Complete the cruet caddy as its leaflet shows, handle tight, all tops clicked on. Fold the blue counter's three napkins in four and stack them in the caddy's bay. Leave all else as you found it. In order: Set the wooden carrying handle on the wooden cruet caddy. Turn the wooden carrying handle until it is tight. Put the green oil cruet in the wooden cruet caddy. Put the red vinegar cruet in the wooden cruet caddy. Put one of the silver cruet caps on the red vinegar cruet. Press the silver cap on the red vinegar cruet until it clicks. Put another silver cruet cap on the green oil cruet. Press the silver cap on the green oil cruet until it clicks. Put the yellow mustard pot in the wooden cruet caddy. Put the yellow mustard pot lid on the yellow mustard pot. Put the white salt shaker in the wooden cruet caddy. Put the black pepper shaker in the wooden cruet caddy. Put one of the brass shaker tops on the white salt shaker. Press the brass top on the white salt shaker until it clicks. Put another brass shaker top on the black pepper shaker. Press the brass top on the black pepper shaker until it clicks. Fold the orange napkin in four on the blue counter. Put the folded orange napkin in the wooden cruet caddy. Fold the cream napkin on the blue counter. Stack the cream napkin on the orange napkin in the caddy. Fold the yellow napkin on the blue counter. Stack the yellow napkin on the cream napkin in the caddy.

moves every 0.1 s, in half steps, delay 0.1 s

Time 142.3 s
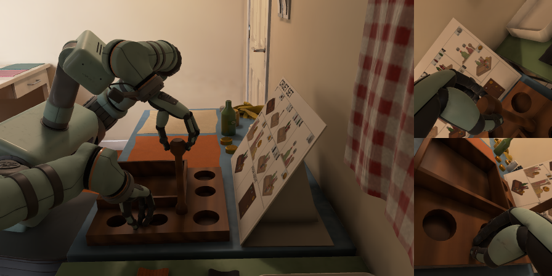C521 R459609406500600500556500583005t513531603i518548604m504550604e399564331 L480571420500600500401500511030t517482604i517437605m502441605e467538496

Lt499506500i500495500m500493500
Lt497511500i500489500m501486500
Lt497513500i501489500m501485500
Lt497510500i501493500m501491500
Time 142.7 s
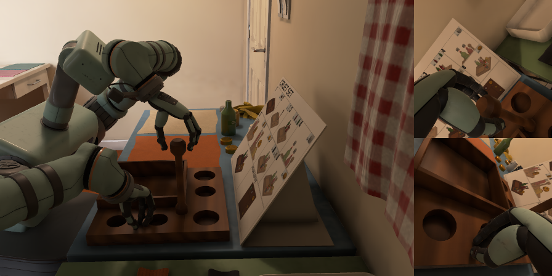C521 R459609406500600500556500583005t513531603i518548604m504550604e399564331 L480571420500600500401500511050t515491605i517428605m503429605e467538496

Lt498505500
Lt498502500
hold
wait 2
L500498503496500501500
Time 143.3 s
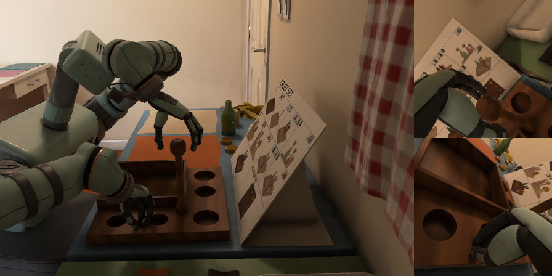C521 R459609406500600500556500583005t513531603i518548604m504550604e399564331 L480571420500600500401500511058t513496605i518426605m503425605e467538496

L500498503490500502500
L500498503484500502500
L500498506479498502500
L500500506475498503500
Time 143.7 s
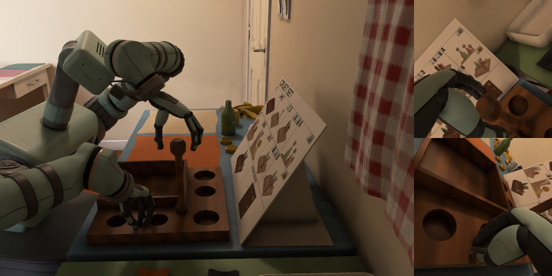C521 R459609406500600500556500583005t513532603i518548604m504550604e399564331 L480571420499599489401500510058t513496605i518426605m503425605e470540501

L500500506470498505500
L500500506468498505500e530536538
L500500506466498503500
L500500506466498503500
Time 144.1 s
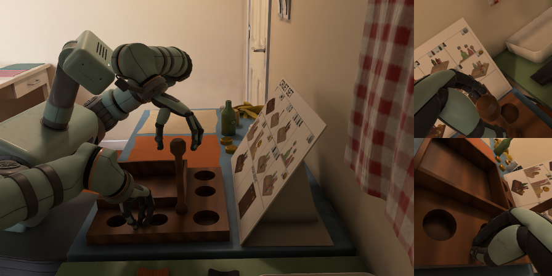C521 R459609406500600500556500583005t513531603i518548604m504550604e399564331 L480571420497594465400500509058t513496605i518426605m503425605e475546509

L500500506466498503500
L500500506468498505500
L500500506468498505500
L499500504466498503500
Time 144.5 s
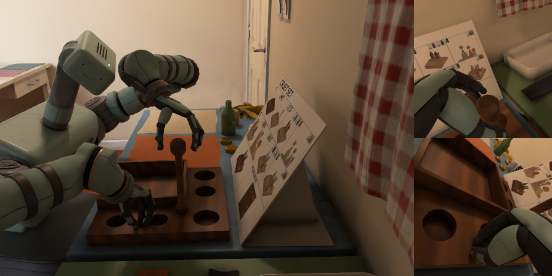C521 R459609406500600500556500583005t513531603i518548604m504550604e399564331 L480571421496581442400500507058t513496605i518426605m503425605e480553517

L500502506467498502500
L500502506467498502500
L499502504467498502500
L500500503470498502500
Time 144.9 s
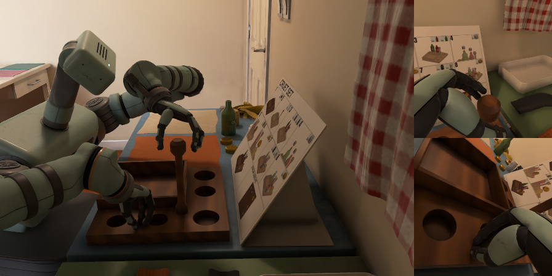C521 R459609406500600500556500583005t513531603i518548604m504550604e399564331 L480571421496564423400500506058t513496605i518426605m503425605e483562523

L500500503475498503500e511548514
L500500503479498502500
L500502503483498500500
L499502501487500502500
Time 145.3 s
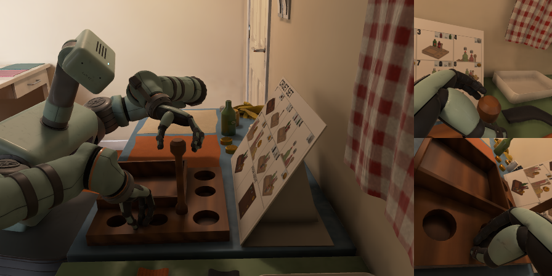C521 R459609406500600500556500583005t513531603i518548604m504550604e399563331 L480571421496550414400500504058t513496605i518426605m503425605e484570526

L500500500492500500500
hold
L499498501
hold
hold
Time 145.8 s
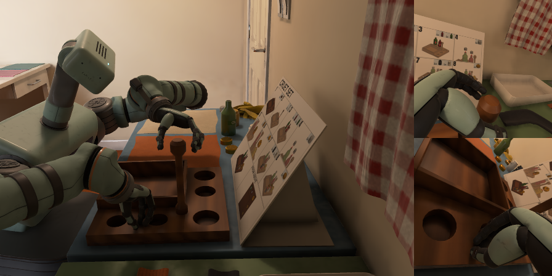C521 R459609406500600500556500583005t513531603i518548604m504550604e399563331 L480571421496547412400500504058t513496605i518426605m503425605e485571526

Lt500497500i500503500m500503500
Lt500495500i500505500m500505500
hold
Lt500495500i500505500m500505500
Lt500496500i500505500m500505500
Lt500496500i500505500m500505500
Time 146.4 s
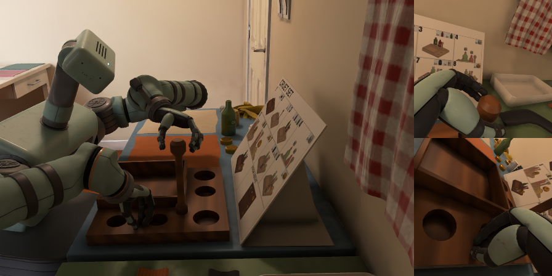C521 R459609406500600500556500583005t513531603i518548604m504550604e399563331 L480571421496547412400500504047t513491605i518432605m503431605e485571526

Lt500496500i500505500m500505500
Lt500496500i500505500m500505500
Lt500496500i500505500m500505500
Lt500496500i500505500m500505500
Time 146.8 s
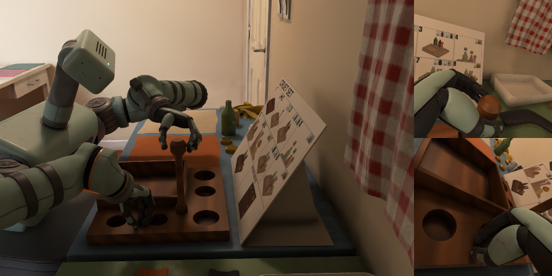C521 R459609406500600500556500583005t513531603i518548604m504550604e399563331 L480571421496547412400500504037t513486605i518437605m503437605e485571526

Lt500496500i500500499m500501500
Lt500496500i500499500
Lt499495500i500499500
Lt499495500
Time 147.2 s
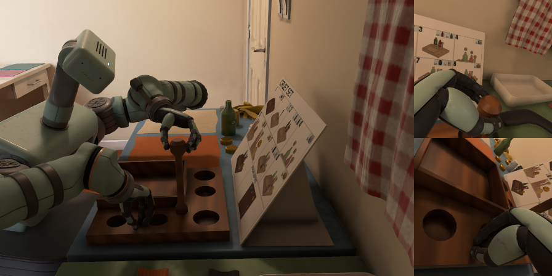C521 R459609406500600500556500583005t513531603i518548604m504550604e399563331 L480571421496547412400500504032t513481605i518437606m503438606e485571526

Lt500495499i500504499m500503499
Lt501484496i500512498m500508498
Lt503473490i499519495m501512496
Lt503470488i499520494m501513496
Lt503469487i499521493m501513495
Lm500513496
hold
L499498501499500501500
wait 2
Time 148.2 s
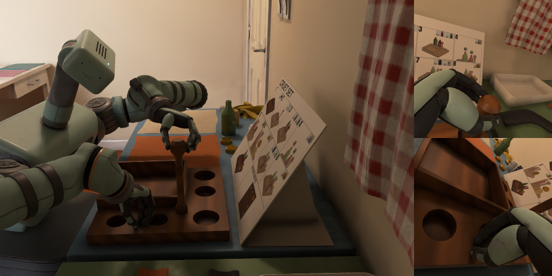C521 R459609406500600500556500583005t513531603i518548604m504550604e399563331 L480571421496547412400500504027t513479604i518440605m503439605e485572526

L500498500500506500500
L501498501500512500500
L501498501500514500500
L500498500500514500500
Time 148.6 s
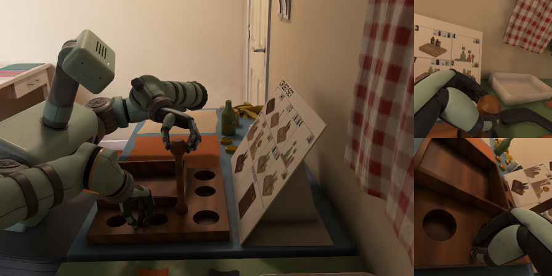C521 R459609406500600500556500583005t513531603i518548604m504550604e399563331 L481571421492547412400500510027t513479604i518440605m503439605e485574528

hold
hold
hold
L499498501500508500500
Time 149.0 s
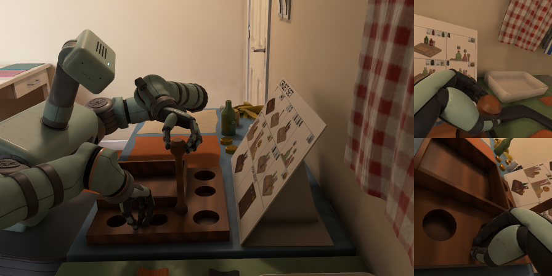C521 R459609406500600500556500583005t513531603i518548604m504550604e399563331 L481571421488547413401501514027t514480605i518440605m503440605e485575529

L500498500500514500500
L500498500500516503500
L499496501500514503500
L497496500500510500500
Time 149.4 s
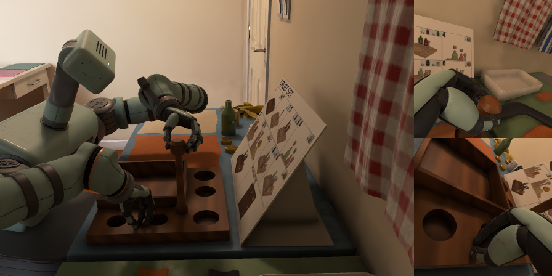C521 R459609406500600500556500583005t513531603i518547604m504550604e399563331 L481571421481547414402500522027t514480605i518440605m503440604e485577531

hold
L497498500
L497498500499502501500
hold
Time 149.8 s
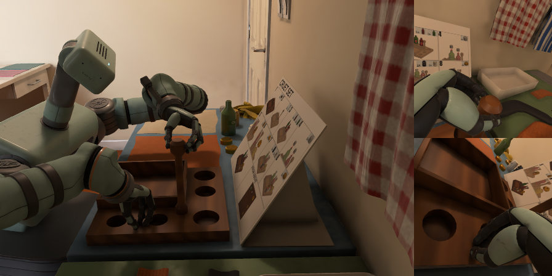C521 R459609406500600500556500583005t513531603i518547604m504550604e399563331 L481571421479547414403500524027t514480605i517440605m503441604e485577531

hold
L497498497500508500500
L499498499500514500500t500468486i500519494m501511497
L499498499501516501500
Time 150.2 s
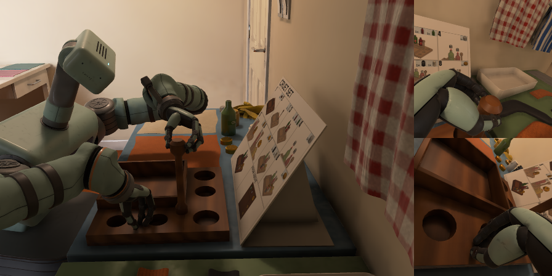C521 R459609406500600500556500583005t513531603i518547604m504550604e399563331 L481571421476547415404500527027t515480605i517440605m503441604e485578532

L497498497500514503500
L497498497499510501500
hold
hold
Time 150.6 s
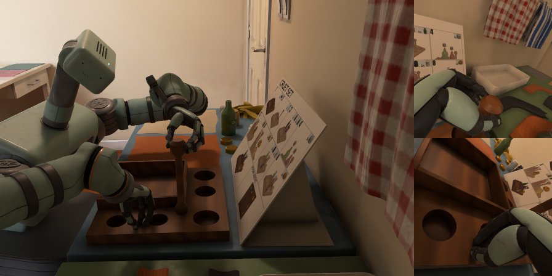C521 R459609406500600500556500583005t513531603i518547604m504550604e399563331 L481571421470547417406500534027t515480605i518440605m503441604e485580533

L497498500500500500500t499475491i499515496m501507499
L499498501t499491498i500505499m500503500
L499498501500500500500t500501500i500499500m500499500
Lt500501500i500499500m500499500
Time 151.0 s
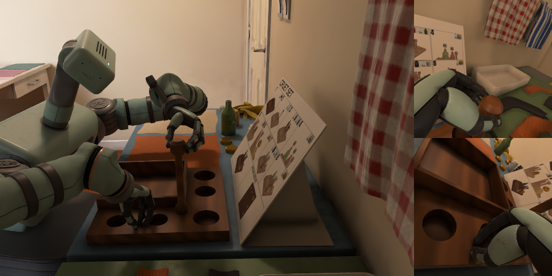C521 R459609406500600500556500583005t513531603i518547604m504550604e399563331 L481571422471547417405500532028t514481605i518440605m503441605e484579533

Lt500501500i500498500m500498500
Lt500502500i500498500m500498500
Lt500506499i500495500m500494500
Lt499512499i500488500m500487500
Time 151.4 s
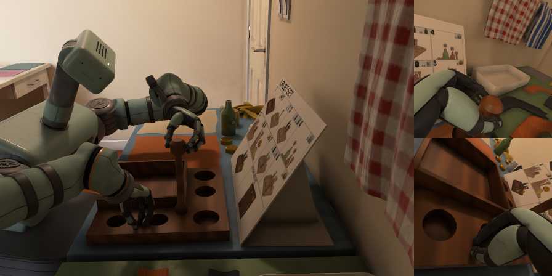C521 R459609406500600500556500583005t513531603i518547604m504550604e399563331 L481571422471547417405500533033t515483605i518437605m503438605e484579533

Lt499513500i500487501m500486501
Lt499509500i500491500m501491500
Li500498500m501497500
Lt499501500
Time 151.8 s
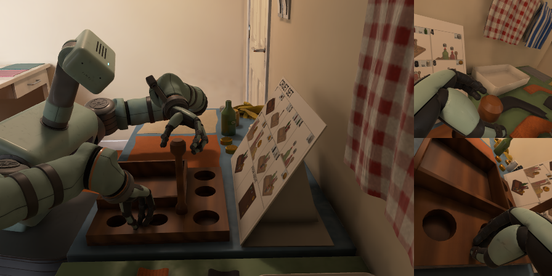C521 R459609406500600500556500583005t513531603i518547604m504550604e399563331 L481571422471547417406500533059t513496604i518425605m503425605e484580533

hold
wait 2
R500498500t500495501i500505501m500502501 L503490508t500495500i500505500m500505500
R499486499t500490501i500510501m500508501 L506480520
R497464500t500485501i500515501m500513501 L507470532i500505500m500505500
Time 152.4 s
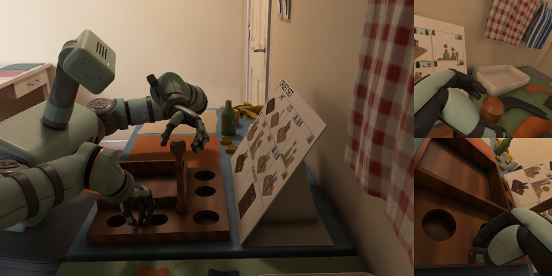C521 R459609406500600500556500583012t513527604i518552605m504553605e399563331 L482570423471547417406500533052t513493605i518429605m504428605e484578535

R496446496500500497500t500486500i500514500m500513500 L508464547504500499500t500497500m500501500
R491438477503502491500t500490500 L511464564513498496500t501486499i499509500m500504500
R487438456504506487500 L511470572521498493500t500497500i500502500m500501500
R484446439504508484500e418508504 L508476572527496493500t500501500i500499500
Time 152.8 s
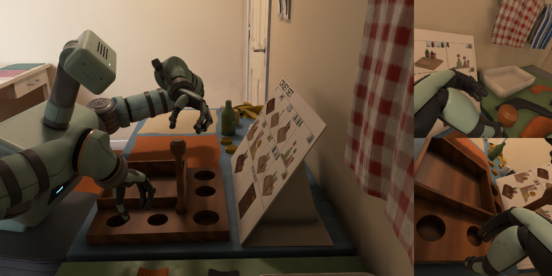C521 R458596400506600502558496582039t513514604i518565605m504565605e389562331 L485563436473555421405500532039t513484604i517435605m504432605e479571546

R484456428505508483500 L508484569531494491500
R484460425507508482500 L508488566532496490500
R484460425505510480500 L505486566531496491500
R482462427505510480500 L506488571531494491500
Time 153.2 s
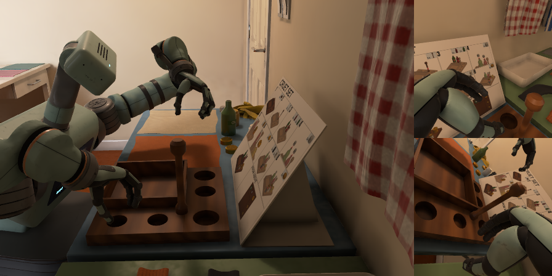C521 R455587384521598506561483577040t513513604i518566605m504565605e368566334 L487561452481573435404499528046t513489605i518431605m504431605e473562554

R482462429504510482500e446528515 L509490576534494491500
R485466438503508483500 L512494582532494493500
R488472446503506486500e477526506 L515496585530494493500
R490476456503506489500e487528502 L518500587527494493500
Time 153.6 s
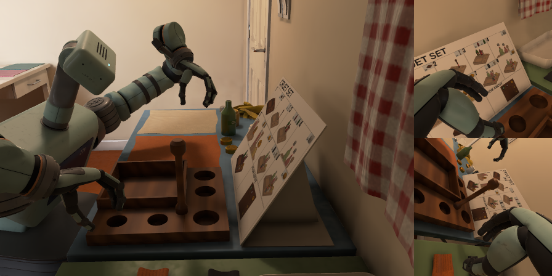C521 R452580370534594508563471573040t513513604i518566605m504565605e358573337 L490560470488588453403499523046t513490605i518431605m504431605e465557562

R490480465503506491500e494522500 L518502587525494494500
R494484475500504494500e499514499 L521506587523494497500
R496488484500502494500e503510497 L524508587520494497500
R497494494e506506497 L524510587518494496500
